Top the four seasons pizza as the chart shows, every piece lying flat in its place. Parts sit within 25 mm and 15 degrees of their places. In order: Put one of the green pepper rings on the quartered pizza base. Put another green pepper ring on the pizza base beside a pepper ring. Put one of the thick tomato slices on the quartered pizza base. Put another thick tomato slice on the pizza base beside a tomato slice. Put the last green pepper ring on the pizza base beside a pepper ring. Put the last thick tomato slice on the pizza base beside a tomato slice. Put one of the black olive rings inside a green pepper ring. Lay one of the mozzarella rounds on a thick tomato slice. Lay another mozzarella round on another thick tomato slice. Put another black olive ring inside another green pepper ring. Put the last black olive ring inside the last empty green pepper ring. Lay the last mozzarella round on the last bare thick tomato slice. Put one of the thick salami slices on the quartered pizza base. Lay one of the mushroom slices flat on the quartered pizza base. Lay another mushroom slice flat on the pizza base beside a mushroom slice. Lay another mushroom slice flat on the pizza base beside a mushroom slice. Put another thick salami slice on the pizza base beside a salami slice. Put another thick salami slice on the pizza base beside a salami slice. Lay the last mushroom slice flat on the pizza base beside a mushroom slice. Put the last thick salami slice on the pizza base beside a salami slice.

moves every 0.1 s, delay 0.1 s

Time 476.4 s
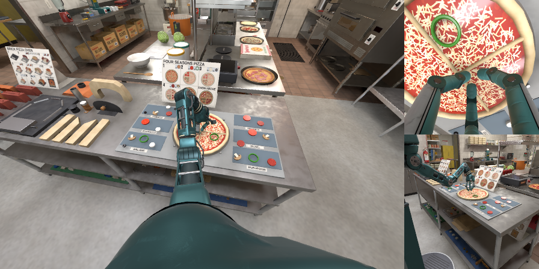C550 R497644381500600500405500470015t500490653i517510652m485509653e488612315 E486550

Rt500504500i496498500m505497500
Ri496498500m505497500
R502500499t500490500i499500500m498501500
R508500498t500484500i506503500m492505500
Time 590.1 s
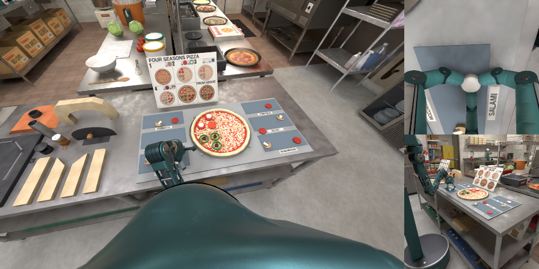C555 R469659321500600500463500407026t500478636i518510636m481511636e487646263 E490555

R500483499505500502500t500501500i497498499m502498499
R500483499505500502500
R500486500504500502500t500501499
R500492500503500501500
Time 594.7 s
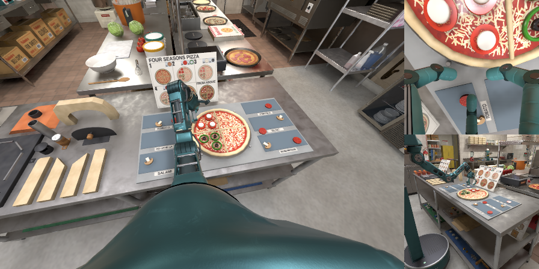C555 R481645385500600500442500418052t500466639i529517640m471517640e485617312 E490555

R452504510501501500500
R458506509
R466507507
R478508505500500501500
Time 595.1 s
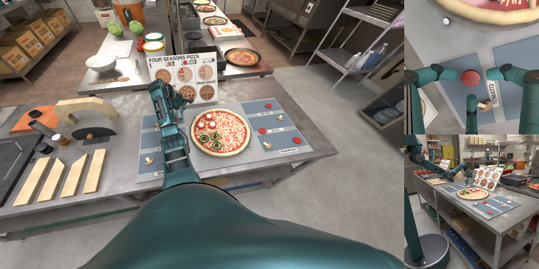C555 R463647389501600500441500419052t500466639i529517640m471517640e474609314 E490555

R488508503
R495506501
hold
hold
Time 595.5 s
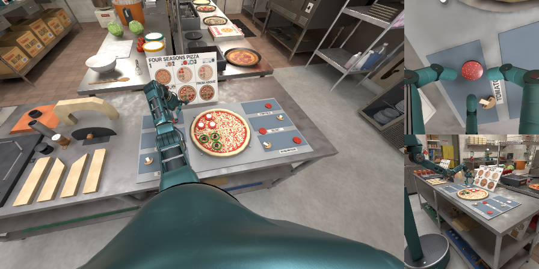C555 R458650390500600500441500419052t500466639i529517640m471517640e471606315 E490555

hold
R500506500
R500513500
R501518499
R500519500
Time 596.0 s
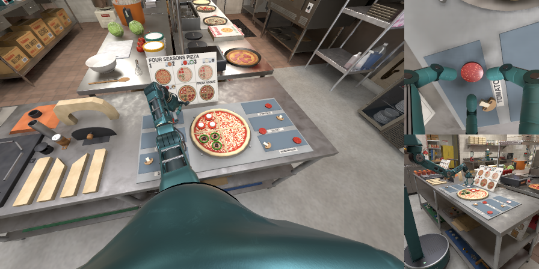C555 R458653390500600500441500419052t500466639i529517640m471517640e471607315 E490555

R500517500
R500512500
hold
Ri501500500
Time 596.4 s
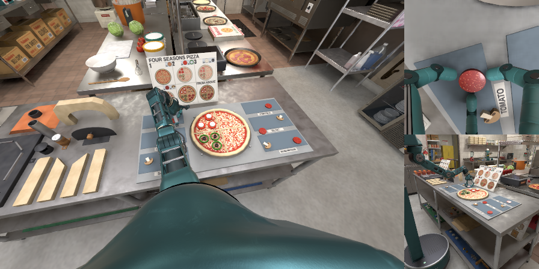C555 R458659390500600500441500419052t500466639i529517639m471517639e471608314 E490555

hold
Rt500502498i498499498m502499498
R500504499t500505498i496498498m504498498
Rm504498498
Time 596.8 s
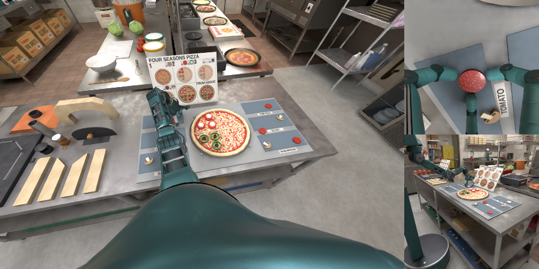C555 R458659390500600500441500419051t500466639i529517638m471517639e471608314 E490555

Rt500503499i496498499m503498499
Ri495497500m505497500
Rm505497500
Rt500497501i501500500
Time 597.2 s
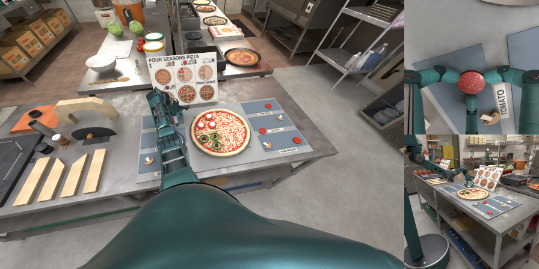C555 R458660390500600500441500419041t500471637i525514637m476514637e471608314 E490555

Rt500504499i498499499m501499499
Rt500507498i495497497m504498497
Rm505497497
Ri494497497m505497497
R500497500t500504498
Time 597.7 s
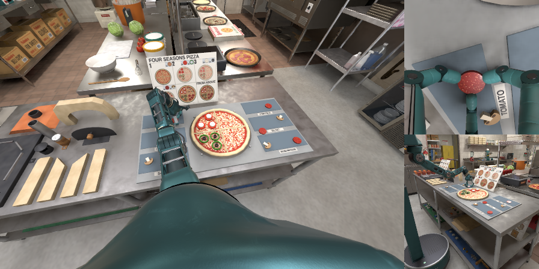C555 R458660390500600500441500419038t500473637i524514636m477513636e471608314 E490555

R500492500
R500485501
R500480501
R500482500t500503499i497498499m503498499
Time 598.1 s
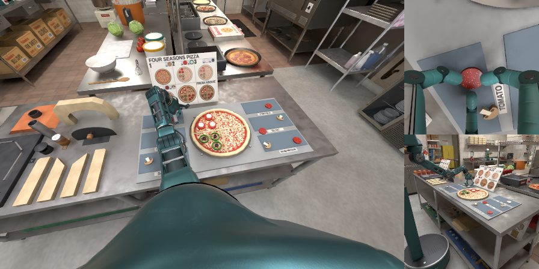C555 R458656390500600500441500419030t500476635i520511634m481511634e471608314 E490555

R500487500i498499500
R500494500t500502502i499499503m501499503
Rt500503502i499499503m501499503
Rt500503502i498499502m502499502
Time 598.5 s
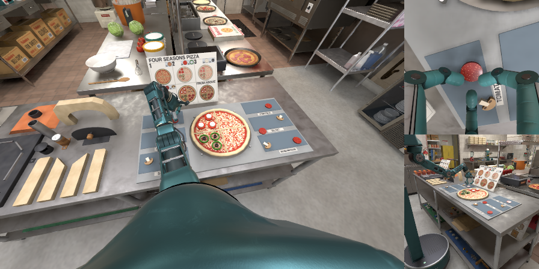C555 R458651390500600500441500419025t500478635i518510634m483510634e471607315 E490555

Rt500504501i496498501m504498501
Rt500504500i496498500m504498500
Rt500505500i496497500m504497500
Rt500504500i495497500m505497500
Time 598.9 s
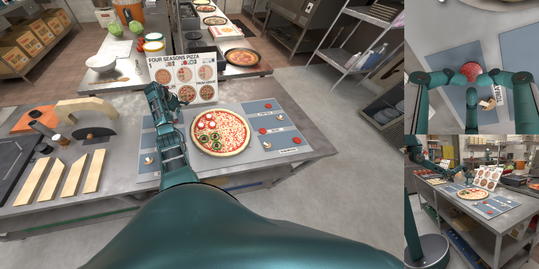C555 R458651390500600500441500419016t500483637i514508637m487508637e471607315 E490555

R500499500t500493500i506504500m493504500
R500497500t500486501i512507500m487507500
R500496500t500482502i517510502m483510502
Rt500487503i513507503m487507503
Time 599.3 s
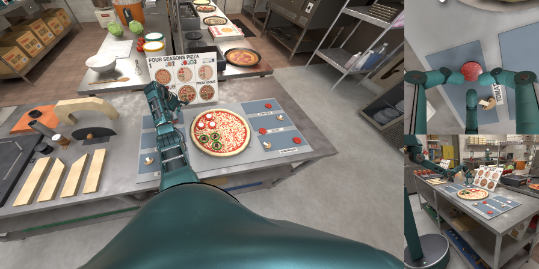C555 R458650390500600500441500419031t500475637i520511637m480511637e471607315 E490555

hold
Rt500498501
hold
hold
R500506500
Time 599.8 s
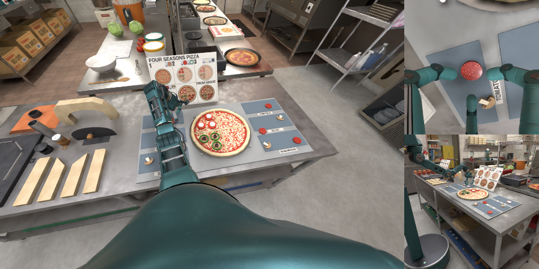C555 R458650390500600500441500419052t500466640i530517639m470517639e471606315 E490555

R500513500
R500519499
R499520500
R499517500
